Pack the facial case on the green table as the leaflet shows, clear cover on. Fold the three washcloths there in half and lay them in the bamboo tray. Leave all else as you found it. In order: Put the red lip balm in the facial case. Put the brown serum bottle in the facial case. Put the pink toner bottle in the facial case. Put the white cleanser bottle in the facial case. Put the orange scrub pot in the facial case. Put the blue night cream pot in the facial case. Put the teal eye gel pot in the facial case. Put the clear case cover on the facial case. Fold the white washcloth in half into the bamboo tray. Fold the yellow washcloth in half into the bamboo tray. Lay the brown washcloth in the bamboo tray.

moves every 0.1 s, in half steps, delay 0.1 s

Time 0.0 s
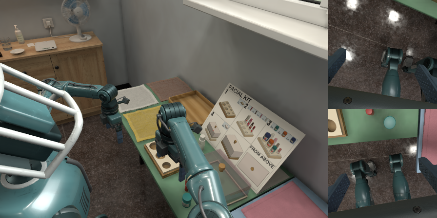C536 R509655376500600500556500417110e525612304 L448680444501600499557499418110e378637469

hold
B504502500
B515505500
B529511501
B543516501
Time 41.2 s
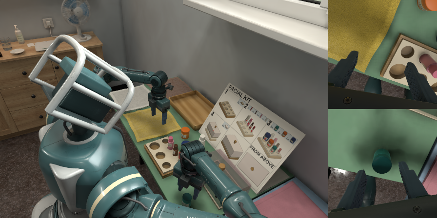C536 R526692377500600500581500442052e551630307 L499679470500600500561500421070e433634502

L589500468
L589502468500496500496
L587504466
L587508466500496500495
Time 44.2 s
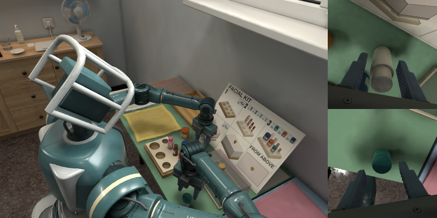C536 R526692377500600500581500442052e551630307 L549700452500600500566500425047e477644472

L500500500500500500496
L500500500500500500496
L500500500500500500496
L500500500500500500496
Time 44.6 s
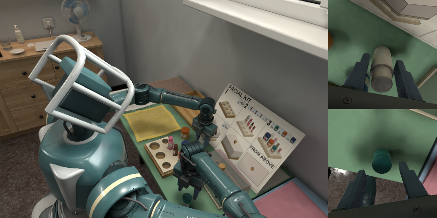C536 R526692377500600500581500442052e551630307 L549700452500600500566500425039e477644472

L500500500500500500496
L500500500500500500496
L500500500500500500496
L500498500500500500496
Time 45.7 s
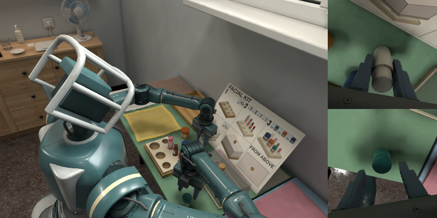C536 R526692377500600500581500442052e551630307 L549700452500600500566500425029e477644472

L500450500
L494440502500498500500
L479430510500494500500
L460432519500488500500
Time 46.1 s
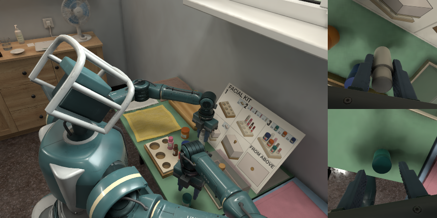C536 R526692377500600500581500442052e551630307 L549691452500600500567500425029e477638472

L446452523500484500500
L436474521500484500500
L425490520500484503500e442490556
L419494520498484501500e437488555
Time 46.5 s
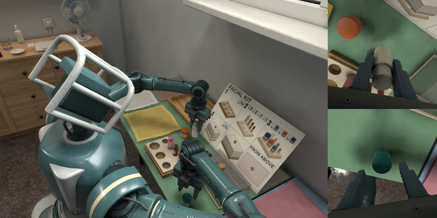C536 R526692377500600500581500442052e551630307 L539681456501600500573500432029e468634481

L418496516500482500500e434496552
L416500510500482500500e434500546
L415506503500482503500
L415514497500482503500
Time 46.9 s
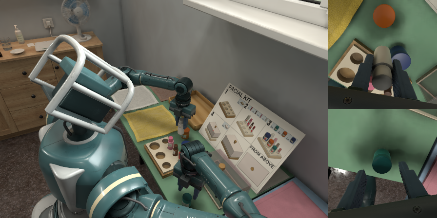C536 R526692377500600500581500442052e551630307 L522680459501600500581499442029e455632492

L431526491498484501500
L453536488500488500500
L474538491500492500500
L490534495
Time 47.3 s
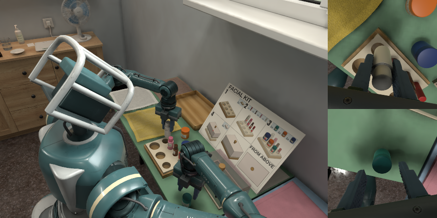C536 R526692377500600500581500442052e550630307 L507685457500600500587500451029e445635498

L496522498498500501500
hold
hold
hold
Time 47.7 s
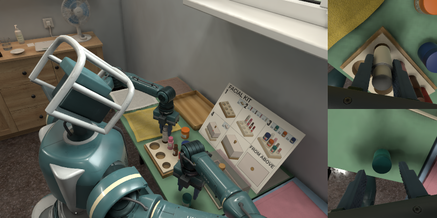C536 R526692377500600500581500442052e551630307 L506689457500600500588500452029e444637499

hold
L502502499
L500506500
L500508500
L499508498
L499508498
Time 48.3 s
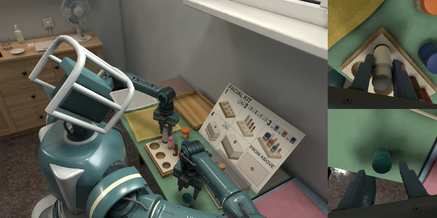C536 R526692377500600500581500442052e551630307 L506690457500600500588500452029e444638499

L500508500
L500508500
L500508500
L500508500
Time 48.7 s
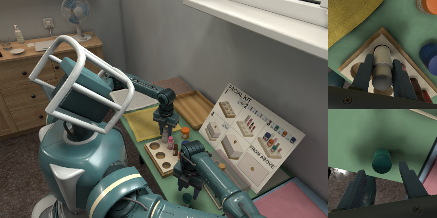C536 R526692377500600500581500442052e551630307 L506692456500600500588500452029e444639499

L500508500
L500508500
L500508500
L500508500
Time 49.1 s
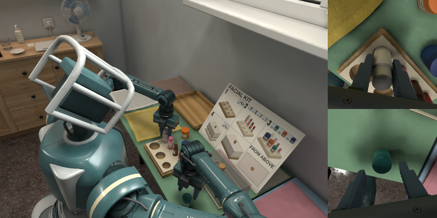C536 R526692377500600500581500442052e551630307 L506694457500600500588500452029e444639499

L500508500
L500508500
L500506500
L500506500
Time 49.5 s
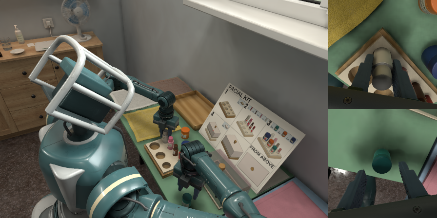C536 R526692377500600500581500442052e551630307 L506696457500600500588500452029e444640499

L500504500
L500504500
hold
L500504500
L500506500
L500500500
hold
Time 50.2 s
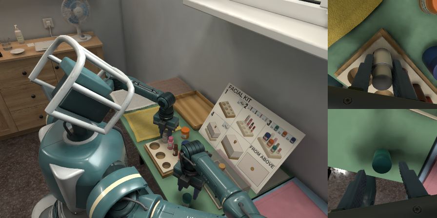C536 R526693377500600500581500442052e551630307 L506697456500600500588500452029e444641499

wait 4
L500500500500500500511
hold
hold
hold
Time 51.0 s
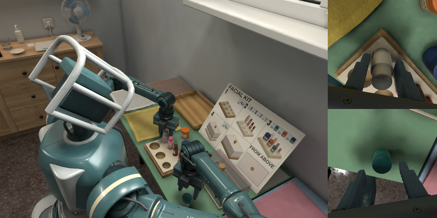C536 R526692377500600500581500442052e551630307 L506697456500600500588500452040e444641499

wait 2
L500480500
L500460500
L500444500
L501442502500504500503
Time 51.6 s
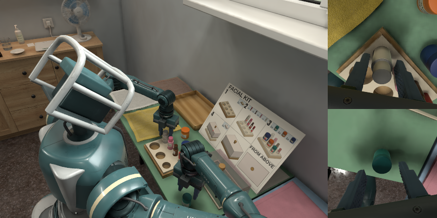C536 R526692377500600500581500442052e551630307 L506693456500600500588500452040e444639499

L512450508500518500500
L522466516501530502504
L531480521501538502500
L538490525500540500504
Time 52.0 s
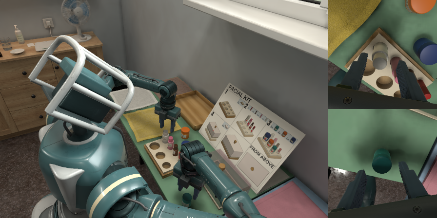C536 R526692377500600500581500442052e551630307 L508683458500600500582500443047e445635498

L539498527500538500500
L541504526500538500503
L542508524500540500500
L544512526500540500504
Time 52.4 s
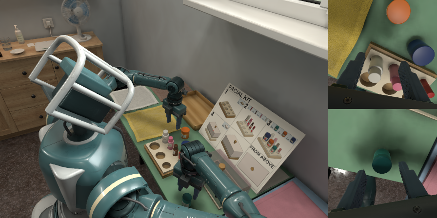C536 R526692377500600500581500442052e551630307 L516681463500600500563500422054e449635496

L544514526500538500500e521502487
L544518526500538500500e522504486
L541522526502538499500e522506486
L535526522502534499500
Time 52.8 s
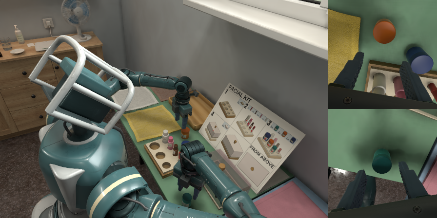C536 R526692377500600500581500442052e551630307 L525684469500600500539500408058e454637493

L527530519500526500500
L519528513500518500503
L510518505500510500500
L504506502
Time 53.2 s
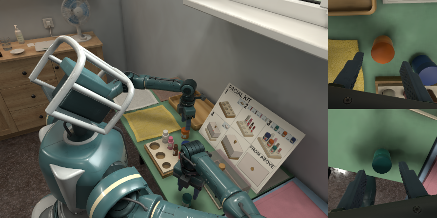C536 R526692377500600500581500442052e550630307 L531690473500600500520500402061e458639491

hold
L498500501
hold
hold
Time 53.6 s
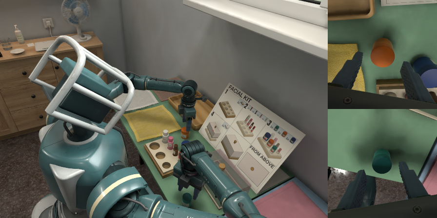C536 R526692377500600500581500442052e550630307 L531691473500600500518500402061e459640490

hold
L500508500
L500518500
L500530500
L500538500
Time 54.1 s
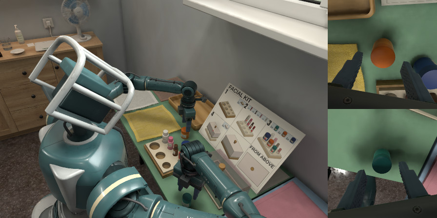C536 R526692377500600500581500442052e550630307 L531693473500600500519500402061e458641490

L500542500
L500540500
L500532500
L499524498
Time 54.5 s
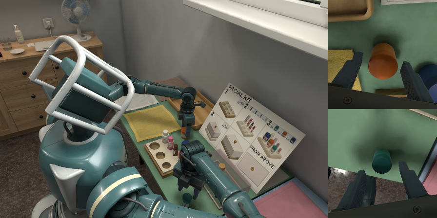C536 R526692377500600500581500442052e550630307 L531701473500600500519500402061e458645491

L500512500
hold
L500500500
hold
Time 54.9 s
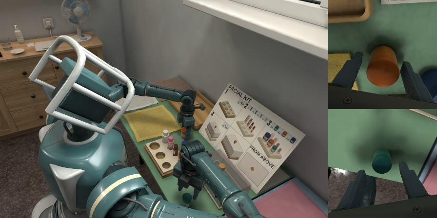C536 R526692377500600500581500442052e550630307 L531704473500600500519500402061e458646490

L500500500499500498495
hold
L500500500500500500495
hold
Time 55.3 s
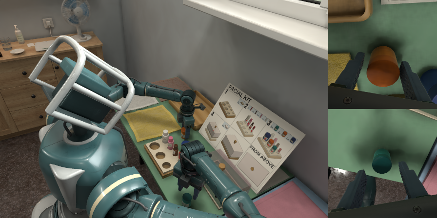C536 R526692377500600500581500442052e550630307 L531704473501600500519500402052e458646491

L500500500500500500495
hold
L500500500500500500495
hold
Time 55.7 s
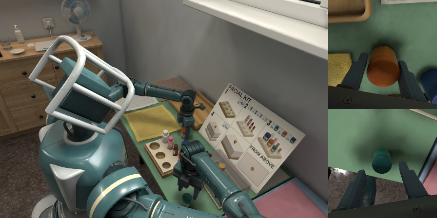C536 R526692377500600500581500442052e550630307 L531704473500600500519500402043e458646491

L500500500500500500495
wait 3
L500486500500500500505
L500470500
L499448498e500470503
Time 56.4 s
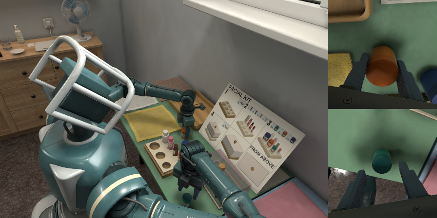C536 R526692377500600500581500442052e550630307 L531703473500600500519500402042e458646491

L493432495e497462503
L487420488500498500500e493456504
L479418479500494500500
L471426467501492502500
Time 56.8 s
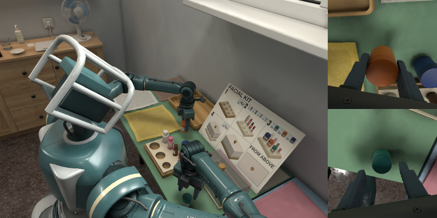C536 R526693377500600500581500442052e551630307 L530690472501600500519500402042e457639491

L465438459500490500500
L458456449500488500500
L453468440500488500500
L449478433498486501500
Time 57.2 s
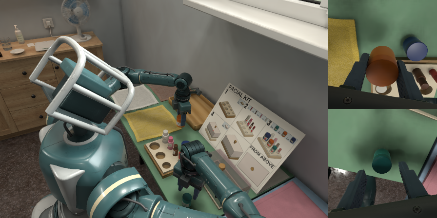C536 R526692377500600500581500442052e550630307 L523677464501600500526500403042e454633493

L445484428498486501500
L443492425500486500500e496486501
L442498424500486500500e499484498
L443506428498486501500
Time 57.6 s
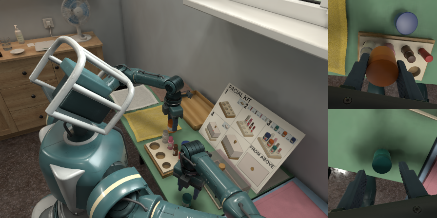C536 R526692377500600500581500442052e550630307 L512674449501600501535500406042e452631493

L447516432498486501500
L461534449498490501500
L477554467500492500500
L490568485
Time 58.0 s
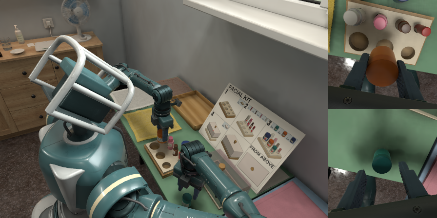C536 R526692377500600500581500442052e551630307 L501677435500600501544500410042e454630493

L496570493
L499558498
L500542500
L501522502
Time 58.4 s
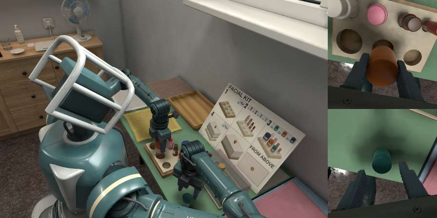C536 R526692377500600500581500442052e550630307 L499691433500600501546501411042e455637493

hold
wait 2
L500500500
L502502499
L503504500
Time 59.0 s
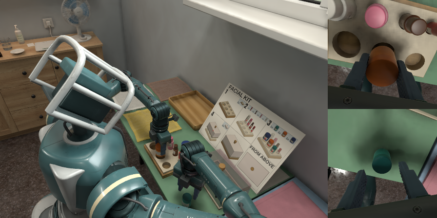C536 R526692377500600500581500442052e550630307 L500694433500600501546500411042e455639493

L503506500
L500508500
L500508500
L500508500
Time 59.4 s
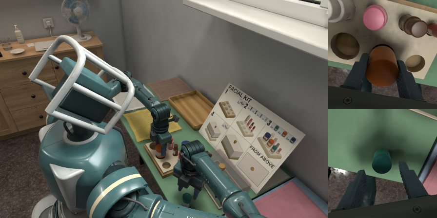C536 R526692377500600500581500442052e551630307 L500695433500600501546501411042e455640493

L500508500
L500508500
L500508500
L500508500
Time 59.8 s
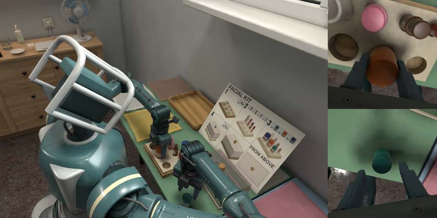C536 R526692377500600500581500442052e551630307 L500697433500600501546500411042e455641493

L500508500
L500508500
L500508500
L500508500
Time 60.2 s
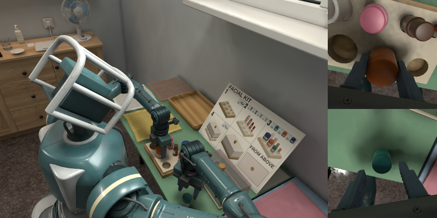C536 R526692377500600500581500442052e550630307 L500699433500600501546500411042e455642493

L500508500
L500508500
L500508500
L500508500
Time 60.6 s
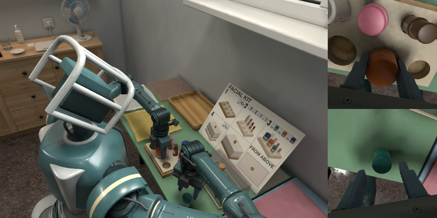C536 R526692377500600500581500442052e550630307 L500700433500600501546501411042e455643493

hold
L500504500
hold
L500504500
hold
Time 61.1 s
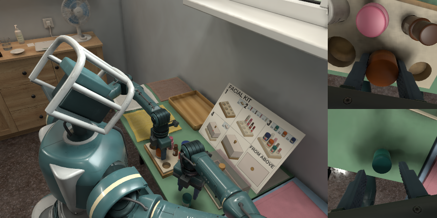C536 R526692377500600500581500442052e551630307 L500701433500600500546500411042e455643493

L500500500
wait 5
L500500500500500500513
hold
hold
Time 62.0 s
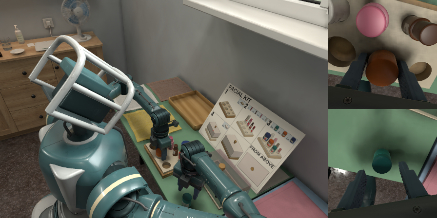C536 R526692377500600500581500442052e551630307 L500701433500600501546500411052e455643493

hold
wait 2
L500486500
L500470500
L500450500
